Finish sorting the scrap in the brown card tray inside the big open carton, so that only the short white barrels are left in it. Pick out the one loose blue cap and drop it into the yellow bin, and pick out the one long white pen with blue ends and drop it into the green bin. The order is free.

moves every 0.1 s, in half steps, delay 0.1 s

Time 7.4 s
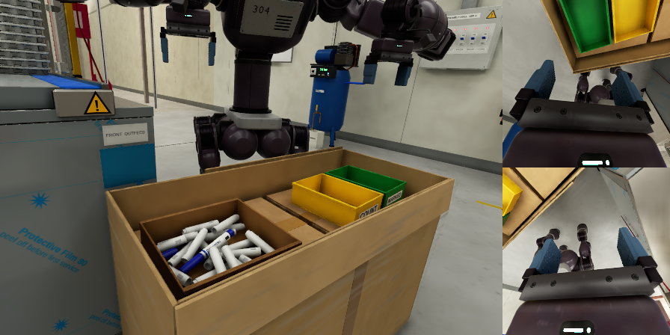C518 R460494428500600501403500477094e378446454 L591498455500600500402500478094e655462513

hold
R503508492500504500500 L510498503
R510520479500510500500 L523494510
R517538459498518500500 L537488515
R525554440496526500460 L545486520
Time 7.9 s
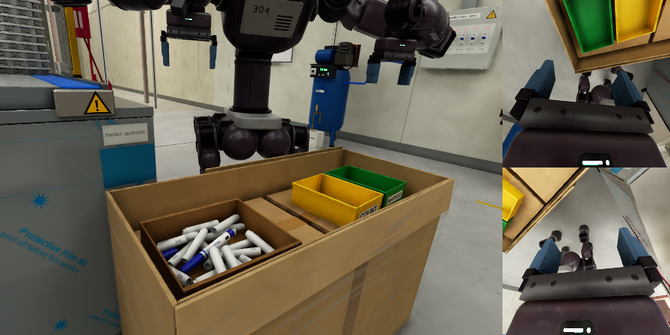C518 R462497425500600501402500482094e379449453 L594497456500600500402500478094e656460516

R530564428496532500460 L550486520
R533570422498534500460 L552486520
R533572420496534500460 L554484521
R533572420496534502500 L552484522
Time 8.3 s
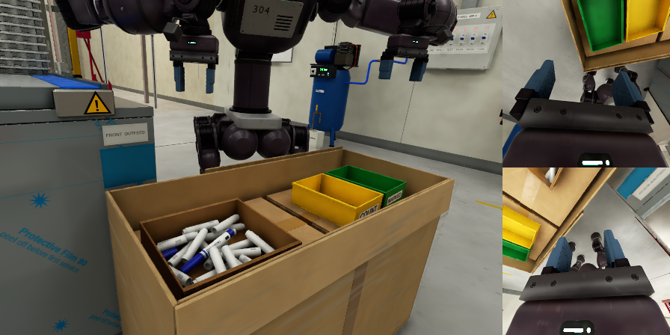C518 R468511409499600499400499505054e389462448 L605494460500600500402500478094e661449526

R533572422496534502500 L552484522
R533572420496534500500 L552486522
R528562432496530500500 L545488518e502400530
R520544450496522500500 L533490513e497404512
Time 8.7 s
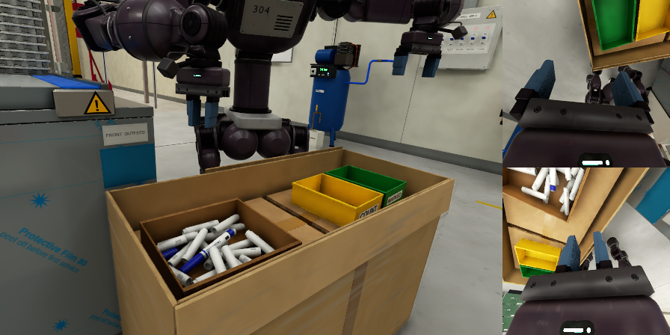C518 R475527393498600497404499530025e402474443 L616491465500600500403500478094e663431536

R513534463496516500500e521508494 L525492510e493438511
R513530465496516500500e533522493 L521492510e498486520
R515536463498518500500 L521496510500500500500
R522548448498524500500 L527494508
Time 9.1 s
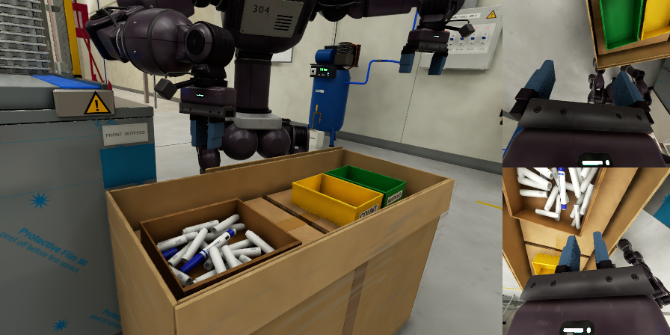C518 R478534385497600496409499542025e411478441 L622489467500600500403500478094e663418539

R528560430496530500500 L531490513
R530574430496530500500 L521496510
R523580442498526500500 L508500503
R511566463498516502500
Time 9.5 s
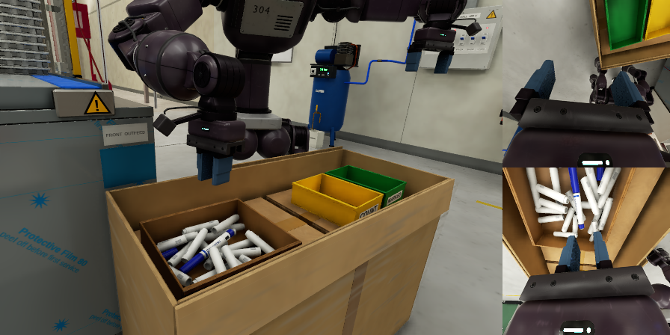C518 R484549372496600495420500559025e426484437 L626488469500600499403499478094e663427547

R505548482
R500526494498500500500
hold
hold
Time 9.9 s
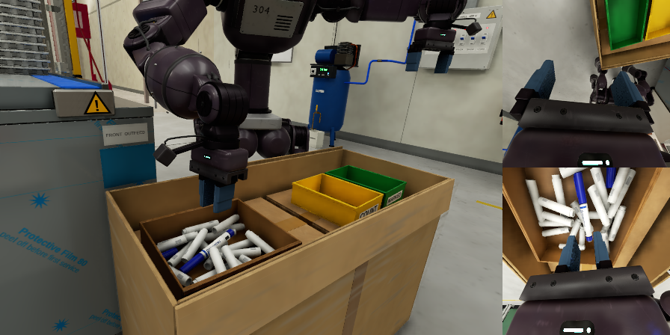C518 R485557368495600494422500563025e435486436 L627488469500600500403500478094e663427547

hold
R502516502502500498500
R504532502504500496500 L500500500
R506550504504500494500
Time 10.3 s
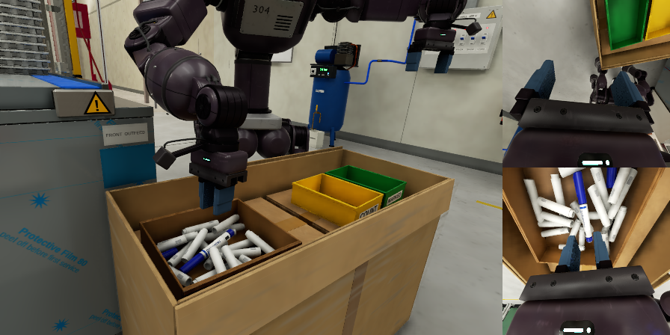C518 R485559368496600495422500563025e436486436 L627488469500600500403500478094e663427547

R506556504506498495500
R506552504506498495500
R504540500
R502532500500500498500
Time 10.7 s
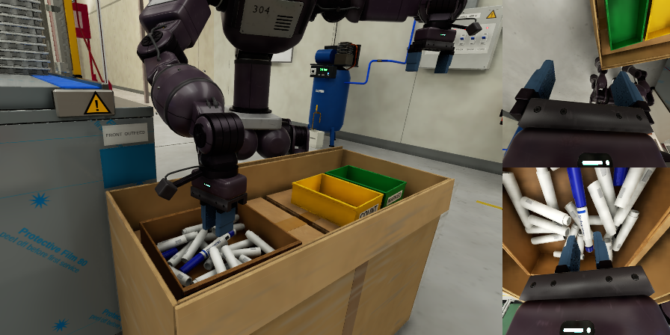C518 R486570369500600499422500562025e443489437 L627488469500600500403500478094e663427547

R502528502
R500526500
R500524500
R500514500
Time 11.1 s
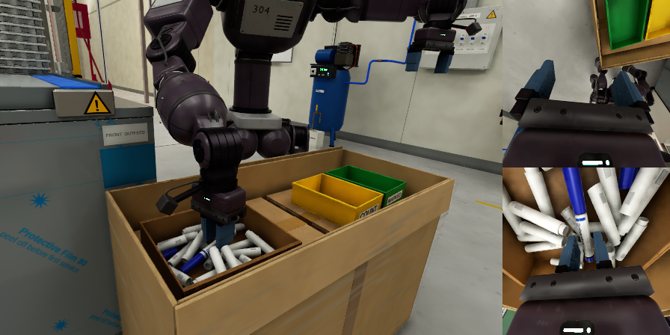C518 R486576369500600499422501562025e448490437 L627488469500600500403500478094e663427547

hold
hold
R500500500500500500497
R500500500500500500496
hold
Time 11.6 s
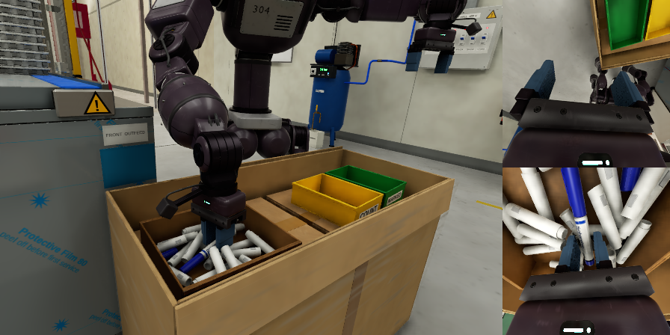C518 R486577369500600499422501562025e450490437 L627488469500600500403500478094e663427547

R500500500500500500497
hold
R500500500500500500497
hold
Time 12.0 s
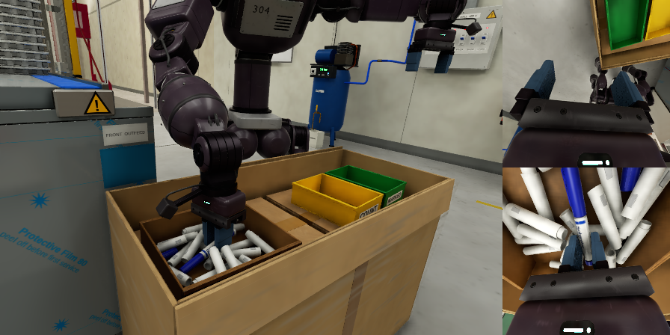C518 R486577369500600499422501562016e450490437 L627488469500600500403500478094e663427547

R500500500500500500497
hold
hold
R500498500
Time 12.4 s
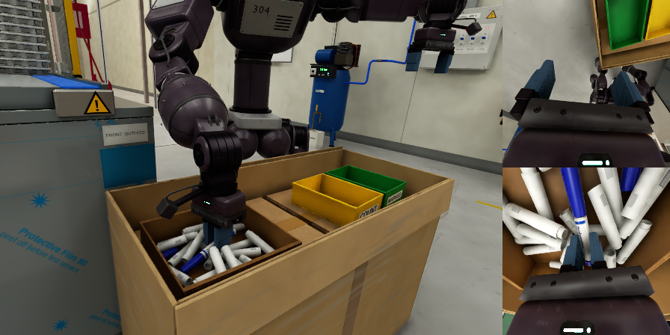C518 R486577369500600499422501562015e450490437 L627488469500600500403500478094e663427547

R500486500
R500474500e478502502
R498458500e468500503
R498448500
